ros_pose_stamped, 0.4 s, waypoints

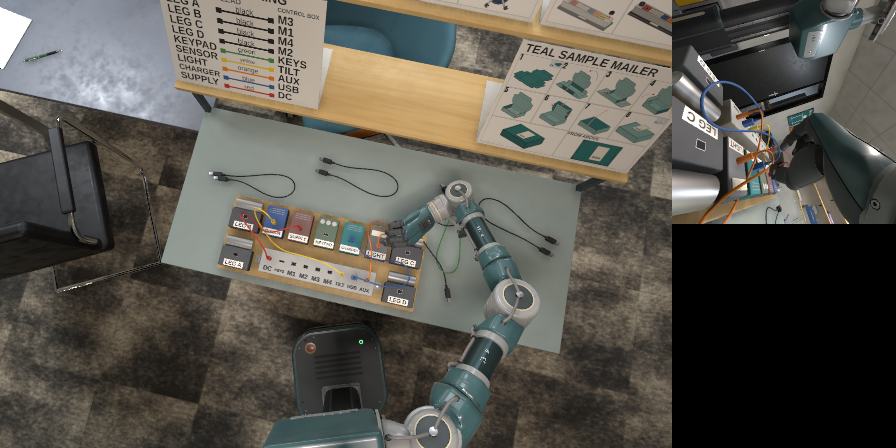R 480 -190 990, 6 78 -62, -68 49 55, 14, tips 17 25 125, 15 65 126, 6 43 74, -10 40 66, -21 39 59. Base. Camera 338 -41 2155, 16 -1 -99, -12 -99 -1
pose: {position: {x: 0.4796, y: -0.1901, z: 0.9898}, orientation: {x: -0.316, y: 0.843, z: 0.394, w: 0.186}}
gripper: {position: 0.0139}
thumb: {thumb_x: 0.0175, thumb_y: 0.0255, thumb_z: 0.1247}
index: {index_x: 0.0150, index_y: 0.0654, index_z: 0.1256}
middle: {middle_x: 0.0064, middle_y: 0.0433, middle_z: 0.0742}
ring: {ring_x: -0.0097, ring_y: 0.0399, ring_z: 0.0658}
little: {little_x: -0.0214, little_y: 0.0387, little_z: 0.0593}
base: {forward: 0.0000, left: 0.0000, turn_left: 0.000}

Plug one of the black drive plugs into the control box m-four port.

pose: {position: {x: 0.4980, y: -0.2129, z: 0.9901}, orientation: {x: -0.317, y: 0.843, z: 0.394, w: 0.185}}
gripper: {position: 0.0110}
thumb: {thumb_x: 0.0154, thumb_y: 0.0285, thumb_z: 0.1247}
index: {index_x: 0.0148, index_y: 0.0655, index_z: 0.1256}
middle: {middle_x: 0.0063, middle_y: 0.0434, middle_z: 0.0744}
ring: {ring_x: -0.0098, ring_y: 0.0399, ring_z: 0.0657}
little: {little_x: -0.0209, little_y: 0.0388, little_z: 0.0590}
base: {forward: 0.0001, left: 0.0001, turn_left: 0.000}
